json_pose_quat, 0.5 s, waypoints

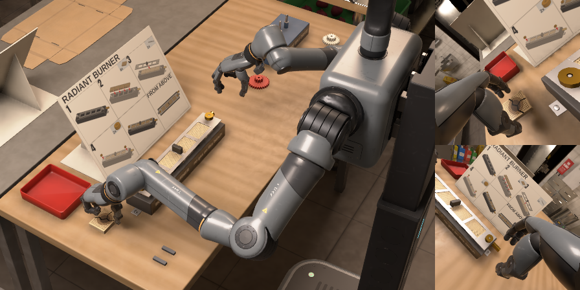R 467 -91 989, 1 0 -100, 99 15 1, 51, tips 16 13 123, 27 80 125, 6 80 124, -13 40 66. L 587 405 868, 0 0 -100, -100 9 0, 66, tips 17 -5 124, 27 -88 125, 6 -88 124, -13 -40 67. Camera -266 1338 2277, 35 -64 -69, -88 -48 0
{"right": {"position": [0.467, -0.091, 0.989], "rotation": [0.005, 0.650, 0.760, 0.003], "gripper": 0.051, "thumb": [0.016, 0.013, 0.123], "index": [0.027, 0.080, 0.125], "middle": [0.006, 0.080, 0.124], "ring": [-0.013, 0.040, 0.066]}, "left": {"position": [0.587, 0.405, 0.868], "rotation": [0.001, 0.676, -0.737, 0.000], "gripper": 0.066, "thumb": [0.017, -0.005, 0.124], "index": [0.027, -0.088, 0.125], "middle": [0.006, -0.088, 0.124], "ring": [-0.013, -0.040, 0.067]}}

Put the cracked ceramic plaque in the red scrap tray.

{"right": {"thumb": [0.017, 0.013, 0.124], "index": [0.027, 0.080, 0.124], "middle": [0.006, 0.081, 0.124], "ring": [-0.013, 0.040, 0.067]}, "left": {"position": [0.599, 0.399, 0.868], "rotation": [-0.002, 0.676, -0.737, 0.003], "ring": [-0.013, -0.040, 0.066]}}
